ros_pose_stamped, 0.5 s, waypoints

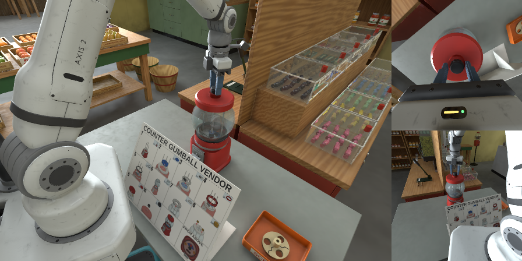R 548 232 366, 0 0 -100, -10 -99 0, 42. Base. Camera 191 -361 722, 34 70 -63, 91 -42 2
pose: {position: {x: 0.5479, y: 0.2319, z: 0.3659}, orientation: {x: -0.999, y: 0.051, z: 0.000, w: 0.002}}
gripper: {position: 0.0421}
base: {forward: 0.0000, left: 0.0000, turn_left: 0.000}

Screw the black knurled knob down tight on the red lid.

pose: {position: {x: 0.5474, y: 0.2314, z: 0.3654}, orientation: {x: -0.854, y: -0.520, z: -0.001, w: 0.002}}
base: {forward: 0.0001, left: 0.0000, turn_left: 0.000}
